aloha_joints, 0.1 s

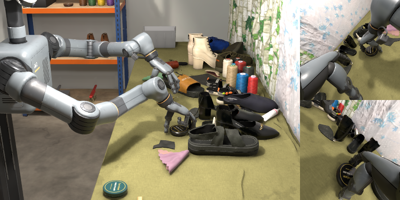R joints 60 26 -64 82 35 -66 56, 666 35 762, -1 -1 -100, 97 24 -1, 88, tips 17 -5 123, 28 100 125, 6 99 125, -13 42 59. L joints 39 65 -33 118 59 -71 33, 596 204 876, -1 0 -100, -94 34 1, 96, tips 17 13 122, 29 -106 123, 6 -107 125, -13 -40 66. Torso joints 516. Camera 657 -1593 1538, -6 93 -37, 100 6 -2
[0.675, 1.138, -0.576, 2.055, 1.025, -1.237, 0.570, 1.00, 0.017, 0.013, 0.122, 0.029, -0.106, 0.123, 0.006, -0.107, 0.125, -0.013, -0.040, 0.066, 1.053, 0.449, -1.123, 1.435, 0.609, -1.158, 0.982, 0.92, 0.017, -0.005, 0.123, 0.028, 0.100, 0.125, 0.006, 0.099, 0.125, -0.013, 0.042, 0.059, 0.516]

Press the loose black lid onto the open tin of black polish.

[0.675, 1.138, -0.576, 2.055, 1.026, -1.237, 0.570, 1.00, 0.017, 0.013, 0.122, 0.029, -0.106, 0.123, 0.006, -0.107, 0.125, -0.013, -0.040, 0.067, 1.053, 0.449, -1.123, 1.435, 0.609, -1.158, 0.982, 0.92, 0.017, -0.006, 0.123, 0.028, 0.099, 0.125, 0.006, 0.098, 0.124, -0.013, 0.041, 0.064, 0.516]
